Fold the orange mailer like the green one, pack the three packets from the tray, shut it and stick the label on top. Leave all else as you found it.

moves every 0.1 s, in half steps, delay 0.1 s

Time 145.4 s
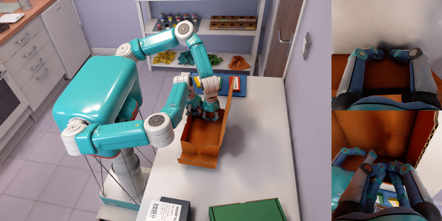C545 R517726467527596510446506584009t500491624i509500624m500513626r489500625e479668394 L535737468506600499584496555015t500516621i515500620m500488620r487500619e509655531

Rm500498499
R499502498m500497498r501500499 Lt500495498i490500496m500509496r507500497
R498498491r501500499 L497496500t500485491i477500486m500522485r520500487
R498492488m500498499r501500499 Lt500477483i467500472m500532472r531500474
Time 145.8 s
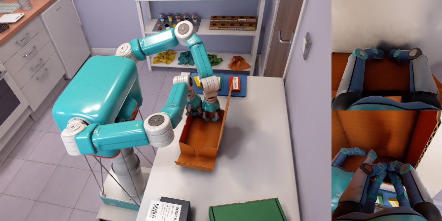C545 R517726467527596510446506584005t500491624i509500624m500510625r491500624e479668393 L535737468506600499584496554012t500514620i515500620m500489620r487500620e509655531

R496482493m500498499r501500499 L500496500t500479484i467500471m500532471r531500473
R493470498 Lt500481486
R494460502e496472501 L498498501i467500472r530500474
R495460504 Lt500481486
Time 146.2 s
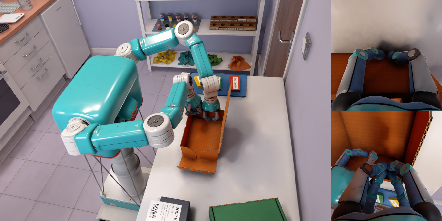C545 R516722466527596510447506584004t500491624i509500624m500509624r491500624e478665392 L535737468506600499584496554009t500512619i514500620m500489620r488500619e509655531

R495476504 Li467500473m500531472r529500475
Lt500486491i473500481m500525481r523500483
Lt500488493i476500485m500522484r520500486
hold
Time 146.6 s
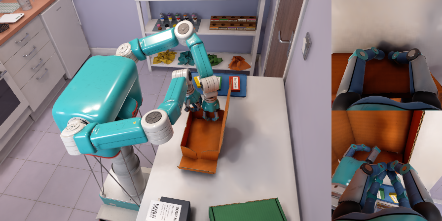C545 R516718466527596510447506584004t500491624i509500624m500509624r491500624e478663393 L535737468506600499584496555010t500512619i514500620m500489620r488500619e509655531

R498498504 Lt500488492i476500484
R500502516500504500500 L498502501
R502508524500508500500 L497504500
R503516519 L497506500t500487491i475500483m500523483r521500485
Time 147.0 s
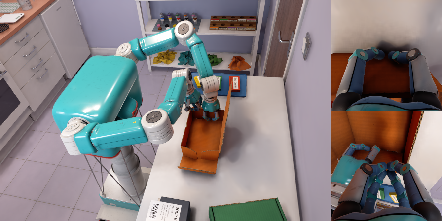C545 R516719468527596509449506586004t500491624i509500624m500509624r491500624e478664396 L535738468506600499584495555010t500512619i514500620m500489620r488500619e509655531

R505518509 L497510500t500484489i472500480m500527479r525500481
R504518502500502500500 Lt500482487i469500476m500530475r528500477
R503516500 Lt500480485i467500473m500531472r530500474
Rm500502501
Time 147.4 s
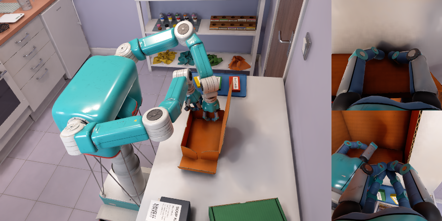C545 R517722470527596509450506587001t500491624i509500624m500506622r491500624e479665398 L535738468507600499584495555010t500512619i514500620m500489620r488500619e509655531

Rm500503502
Rm500504502
Rm500505503r502500499
Lt500483489i470500478m500528477r526500479
Rm500506503 L497512500t500489493i477500485m500522485r520500487
Rm500506504r503500499 Lt500493496i482500490m500516490r514500491
Rm500507504 Lt500496498i487500493m500512493r510500494
Rm500508505 Lt500498499i490500495m500509495r507500496
Lt500499500i492500497m500507497r504500498
Rm500509505r504500499 Li494500498m500505497r503500498
R502514499 Lt500501500i495500499m500504498r502500499
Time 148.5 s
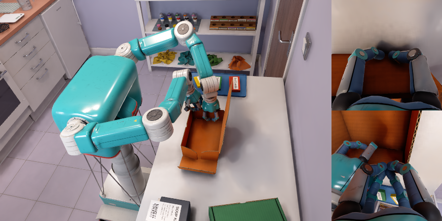C545 R517722470527596509450506587000t500492624i509500624m500505621r491500624e479665398 L535738468507600499584495555011t500514620i514500619m500489620r487500619e509655531

R502518499m500510505 Li496500499m500503498r502500499
R502526499m500511506r504500498 Li497500500m500503499r501500500
R503532497 Lm500502500
R502536496m500512506r505500498
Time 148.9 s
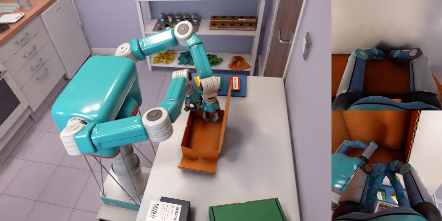C545 R517722470528595510451506587000t500492624i509500624m500505621r491500624e479665398 L535738468507600499584495555013t500515620i515500620m500488619r487500619e509655531

Rm500514507
R501536494m500515507 Lm500501500
Rm500516508 Lr501501500
Rm500517508r505500499 Lr501501500
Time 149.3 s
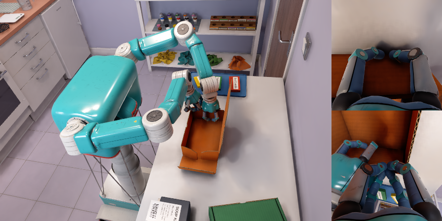C545 R517722470529595510451506587000t500492624i510500624m500504621r491500623e479666397 L535738468507600499584495555013t500515620i515500620m500488620r486500620e509656531

Rm500518508 Li498501500r501501500
Rm500519508 Lt500500501i498501500r501501500
Rm500520508r506500499 Lt500495498i491501496m500507496r507501496
R500536497m500521508 Lt500486492i478501486m500520486r520501486
R502536499m500522508 Lt500489494i482501490m500516490r516501490
Rm500523509 Lt500499499i496500498m500504498r503500499
Rm500524509 Lt500503500i501500500m500498500r497500501
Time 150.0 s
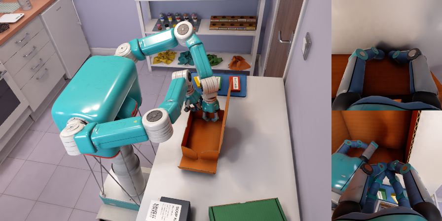C545 R517722470529595510451506587000t500492624i510500624m500504621r491500623e479666397 L535738468507600499584495555012t500514620i515500620m500489619r488500619e509656531

Rm500525509 Lt500504501i503500501m500497501r496500502
R500536497m500526509 Lt500505501i504500501m500495501r495500501
Rm500527509 L500506500t500507501i507500501m500492501r493500501
Lt500508502i509500502m500489502r491500502
Rm500528509 Li509500502m500486503r492500502
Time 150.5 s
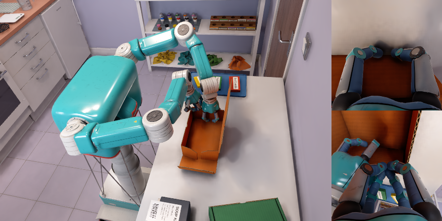C545 R517722470529595510451506587000t500492624i510500624m500504621r491500623e479666397 L535739468506600499584495555025t500522621i521500621m500483619r481500620e509656531

Rm500529509r506500499 Lt500504502i506500502m500485504r491500503
Rm500530509 Lt500503501m500485504r491500502
Rm500531510 Lt500502501m500485505r492500503
Rm500532510 Lm500486504r493500502
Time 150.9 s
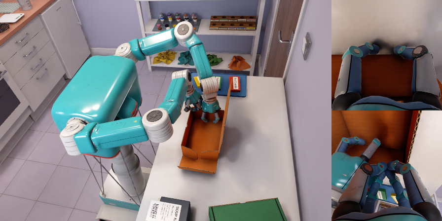C545 R517722470529595510451506587000t500492624i510500624m500505621r491500623e479666397 L535739468507600499584495555036t500526623i527500623m500477621r474500622e509656531

Rm500533510 Lm500485504r494500502
Rm500534510 Lm500485504
hold
Rm500535510 Lm500486505r497500501
Rm500536510 Lm500486505r498500501
R500528497m500537510 Lr499500500
R497506497 Lm500485504r502500499
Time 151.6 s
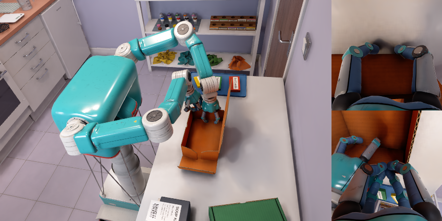C545 R517722470529595510451506587000t500492624i510500624m500505622r491500624e479666397 L535738468507600498584495555039t500527623i527500623m500474622r469500624e509656531

R494488487t500498500i501500499m500541508r503500499 L500508500r504500499
R489486462501500504500m500540506r502500498 L500504500m500485504
R488488439505498506500t500496499i504500499m500534502r494500499 L499496498m500485504
R491492424505498506500i504500500m500520500r492500500e491496424 L497474497502502499500
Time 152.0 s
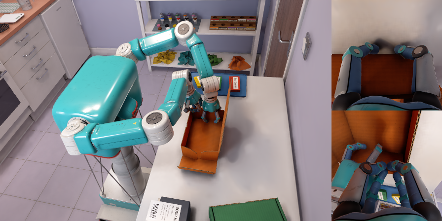C545 R516719462526596511450504587036t500489624i510500623m500539630r493500623e478665389 L535737468506600498584496555044t500527623i527500623m500469624r472500623e509655531

R493488423505500506500t500496499i504500500m500491497r491500500 L496452498502504499500
R491486424505500506500t500495500i505500500m500477495r493500500 L498436501499504498500m500504499
R491488424504498505500t500498499i500500498m500500499r499500498 L500432500499506498500m500511497
R492488425504498505500t500495500i505500500m500502498r495500500 L502432499m500512497
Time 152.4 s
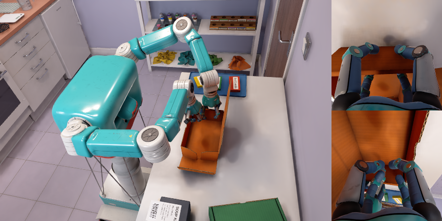C545 R514717446522596514450499586032t500485623i515500623m500530627r485500622e474664372 L535726468507600498585495552049t500527623i527500623m500465625r472500623e507649533

R494488424504500507500t500493501i508500501m500493497r493500501 L493442488501504502500i499500500r502500500
R493488423504500507500t500494501i508500501m500487496 L473472455503502503500t500494498i492500497m500511496r509500497
R493490423502498506500t500494501i508500501m500491497r493500501 L458504428504502505500t500499500i499500500m500502499r502500499
R494490421501498507500t500496500i505500500 L462532433t500493498i491500497m500511497r510500497
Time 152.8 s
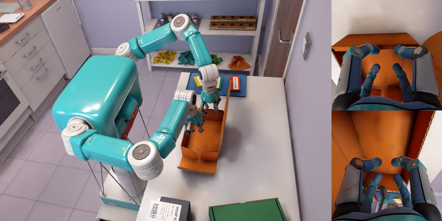C545 R513715429518597517449494586033t500478623i522500623m500525624r478500623e468665358 L530719459505600500587496550035t500524622i523500622m500476622r477500622e506647526

R494490424502500509500t500495500i506500500m500503499r494500500e466496450 L474550457503500503500t500502501i503500501m500499501r497500501
R495490426502500509500t500496500m500503500 L487566485t500501501
R493492423501500507500t500495500i505500500m500504500r495500500 L495568497t500503501
R493494417502500506500t500496500i504500500m500504500r496500500 L497554500i502500501
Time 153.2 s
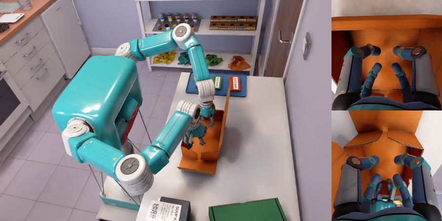C545 R512714412512598518450490586041t500473623i527500623m500527623r473500623e460665347 L527733453503600501587497550035t500525623i525500622m500476623r476500623e508654519

R491496414501498504500t500495500i505500500m500505500r495500500 L498536501
R488498411501500504500i504500500m500505500r496500500 L498524501
R488500408501500504500t500495500i505500500m500505500r495500500 L498518501
R489500405501500504500i504500500m500504500r496500500e452498462 L498518501e501506494
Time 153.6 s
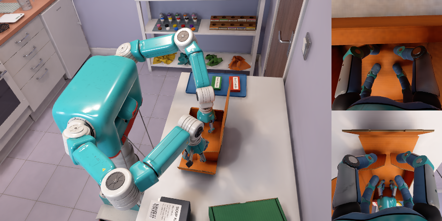C545 R510714393508598520450487585052t500467623i532500623m500532623r468500623e450667337 L527738453503600501587497550036t500525623i525500623m500475622r475500623e509657518

R489502405501500504500t500495500i505500500m500505500r495500500 L498522501
R490502407i504500500m500504500r496500500 L498524501i500500501m500499502
R493516420500498503500t500496500i504500500m500504500r496500500 Lr500500501
R499552459503498503500i503500500m500503500r497500500 Lt500498500i498500501m500501501r502500500
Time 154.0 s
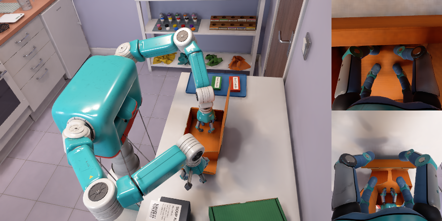C545 R508715373506598520449486585061t500463623i537500623m500537623r463500623e441667330 L527738453503600500587497550036t500525623i525500622m500476622r475500622e509657518

R505586496506500501500t500497500i504500500m500503500r496500500 Lt500493498i491500498m500508498r510500497
R508594519i503500500r497500500e508540501 Lt500488495i484500494m500515494r516500493
R511580532503500497500t500496500i504500500m500504500r496500500e516534507 Lt500490496i485500495m500514495r515500494
R513548544502500496500m500504500e519524510 Lt500496499i494500499m500506499r505500499
